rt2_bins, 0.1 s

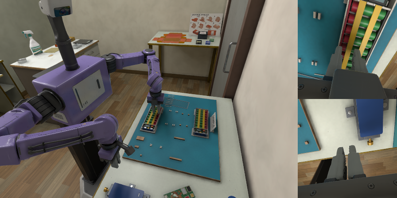R 422 -240 131, 0 0 -100, 14 -99 0, 10. L 420 188 67, 1 0 -100, -98 -20 -1, 22. Base. Camera 730 -516 723, -36 72 -59, 91 42 -5

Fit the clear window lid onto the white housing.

0 128 128 128 128 128 128 228 130 135 129 128 128 141 195 128 128 128
